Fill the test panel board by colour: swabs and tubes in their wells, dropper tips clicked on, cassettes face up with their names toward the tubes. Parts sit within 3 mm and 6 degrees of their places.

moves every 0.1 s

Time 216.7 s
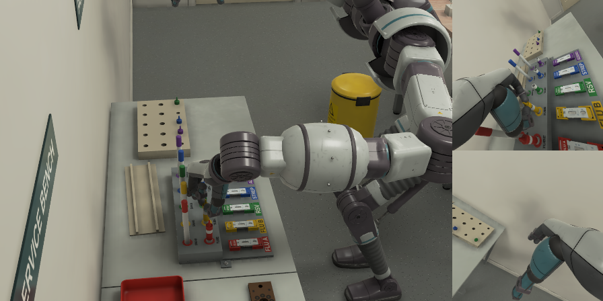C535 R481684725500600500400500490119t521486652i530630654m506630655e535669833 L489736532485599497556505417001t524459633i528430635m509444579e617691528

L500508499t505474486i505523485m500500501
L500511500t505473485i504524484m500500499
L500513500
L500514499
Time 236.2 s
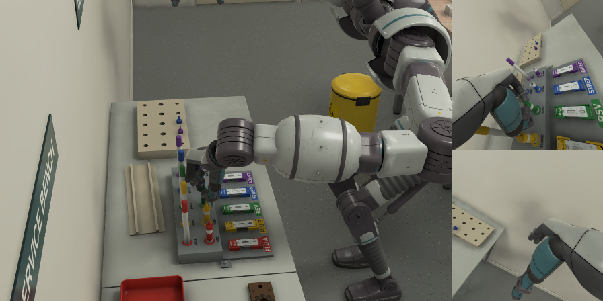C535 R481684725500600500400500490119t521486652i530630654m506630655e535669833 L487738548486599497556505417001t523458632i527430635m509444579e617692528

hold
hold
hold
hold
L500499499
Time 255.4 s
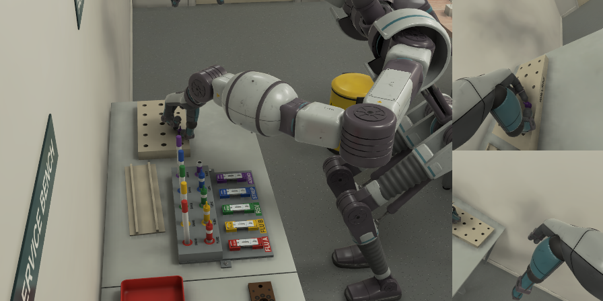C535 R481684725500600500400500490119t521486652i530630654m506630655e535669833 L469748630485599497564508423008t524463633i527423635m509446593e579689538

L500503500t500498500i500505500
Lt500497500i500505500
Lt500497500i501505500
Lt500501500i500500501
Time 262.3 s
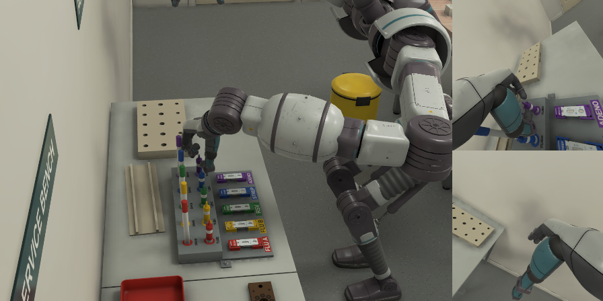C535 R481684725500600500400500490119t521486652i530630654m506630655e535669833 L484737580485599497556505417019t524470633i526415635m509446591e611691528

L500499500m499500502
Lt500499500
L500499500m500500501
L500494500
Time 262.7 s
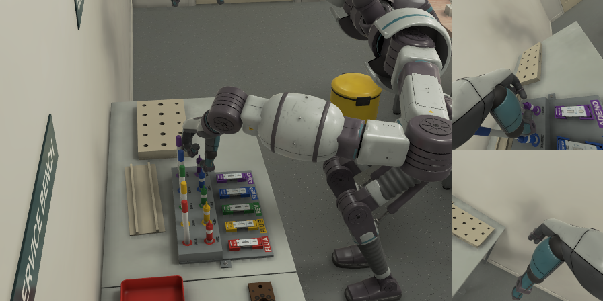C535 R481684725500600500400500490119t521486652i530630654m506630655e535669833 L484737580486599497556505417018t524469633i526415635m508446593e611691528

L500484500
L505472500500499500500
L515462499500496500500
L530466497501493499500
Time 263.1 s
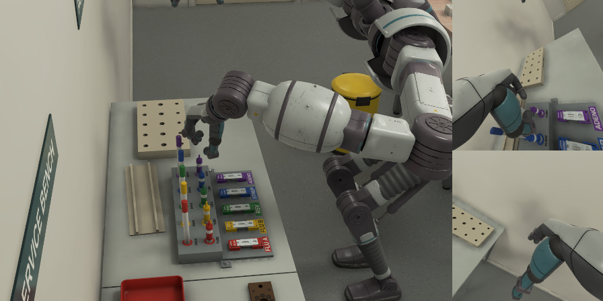C535 R481684725500600500400500490119t521486652i530630654m506630655e535669833 L488725580485599496559505419018t524469633i526415635m509446593e613690528

L544478494501491499500
L551492489502490498500
L552498483502489498500
L549500476502488498500
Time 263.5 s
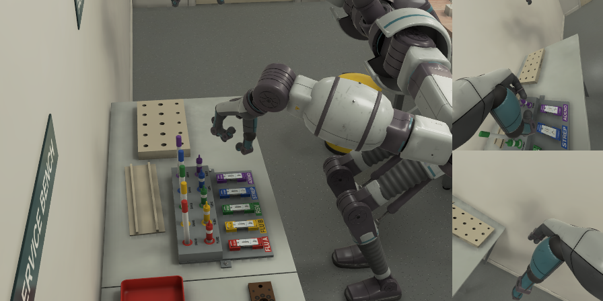C535 R481684725500600500400500490119t521486652i530630654m506630655e535669833 L508721574488599496570506429018t524469633i526415635m509446593e633692527

Re500500501 L545501469502487498500e554513505
L541501463502486497500e549515507
L538500460502485497500e544514509
L537500458502485497500e542510510
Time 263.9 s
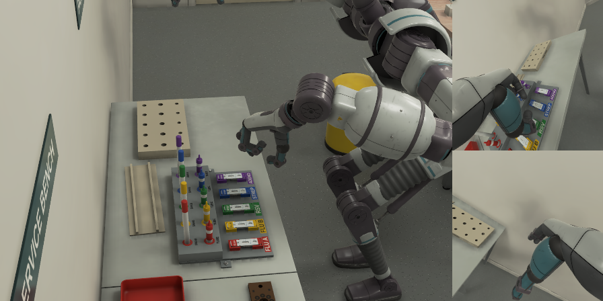C535 R481684725500600500400500490119t521486652i530630654m506630655e535669833 L525721558492600497584505445018t524469633i526415635m509446593e655697529

L536500458501485498500e540509511
L537501458501485497500e537509512
L537500458501486497500e533508512
L536499458501486498500e532508513
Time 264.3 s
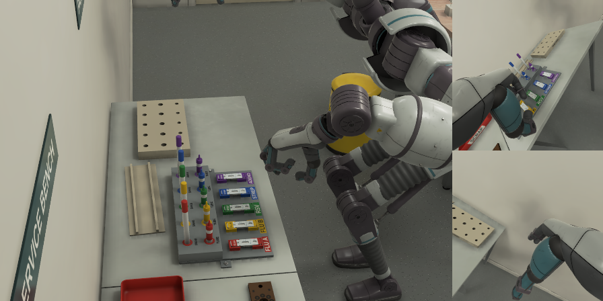C535 R481684725500600500400500490119t521486652i530630654m506630655e535669833 L540721541495600497593503464018t524469633i526415635m509446593e671701534

L536500458501486498500e530507513
L534501457501487498500e526505512
L531502455501488498500e520504510
L517504453501489498500e506500503
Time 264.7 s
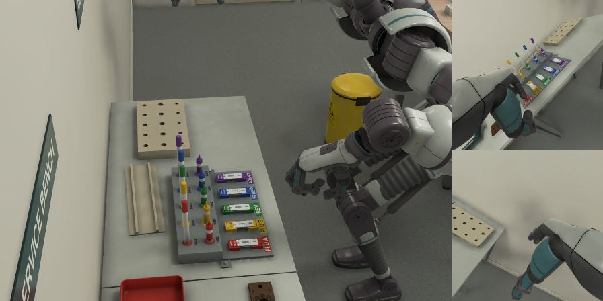C535 R481683725500600500400500490119t521486652i530630654m506630655e535669833 L553722522498600499598502482018t524469633i526415635m509446593e682703539

L496507454501490498500e490496495
L480509462500492498500e478493489
L474508474500494499500
L479506486499496499500
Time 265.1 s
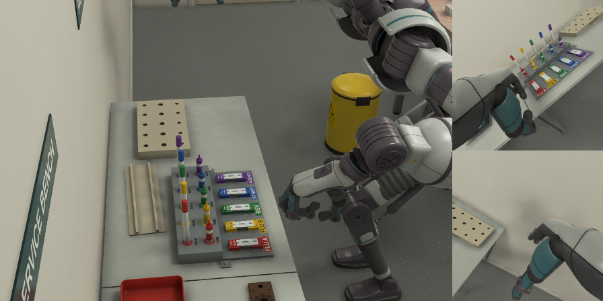C535 R481684725500600500400500490119t521486652i530630654m506630655e535669833 L546725508500600501600500492018t524469633i526415635m509446593e676701536

L489502496
L497500500499500500500
L499499501
hold
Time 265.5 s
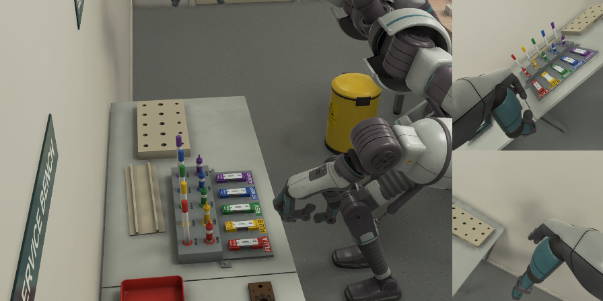C535 R481683725500600500400500490119t521486652i530630654m506630655e535669833 L545725508500600500600500493018t524469633i526415635m509446593e673700535

hold
hold
hold
hold
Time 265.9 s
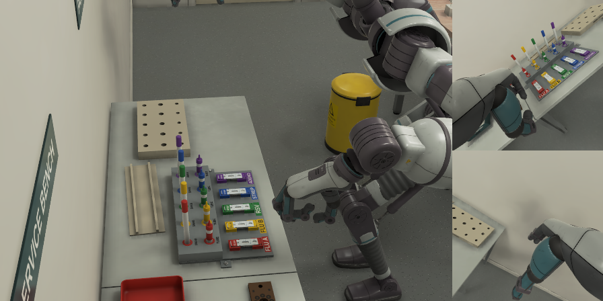C535 R481684725500600500400500490119t521486652i530630654m506630655e535669833 L544725508500600500600500493018t524469633i526415635m509446593e673700535

hold
hold
hold
hold
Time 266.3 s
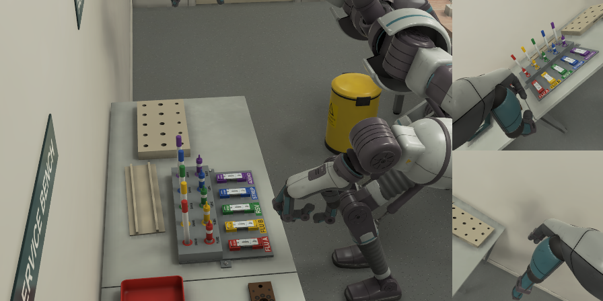C535 R481684725500600500400500490119t521486652i530630654m506630655e535669833 L544725508500600500600500493018t524469633i526415635m509446593e673700535

done
